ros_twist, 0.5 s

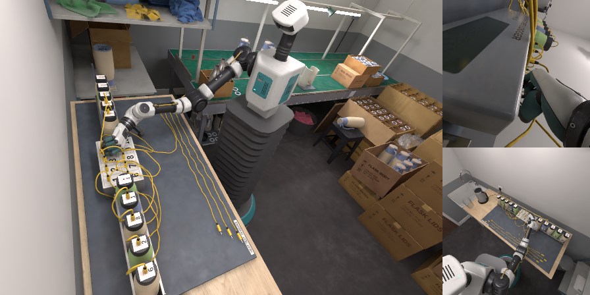R 768 -259 113, 90 -24 -37, 29 95 10, 0, tips 16 37 106, 19 57 108, 6 45 63, -11 43 56, -22 42 51. Base. Camera 1011 446 870, -62 -38 -68, -67 72 21

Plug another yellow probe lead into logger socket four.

twist: {linear: {x: 0.002, y: 0.000, z: 0.013}, angular: {x: 0.00, y: 0.00, z: 0.00}}
gripper: {position: 0.000}
thumb: {thumb_x: -0.002, thumb_y: -0.010, thumb_z: 0.010}
index: {index_x: -0.003, index_y: 0.010, index_z: 0.011}
middle: {middle_x: 0.000, middle_y: 0.002, middle_z: -0.003}
ring: {ring_x: 0.000, ring_y: 0.000, ring_z: 0.000}
little: {little_x: -0.001, little_y: 0.001, little_z: -0.002}
cmd_vel: {linear: {x: 0.000, y: 0.000}, angular: {z: 0.000}}
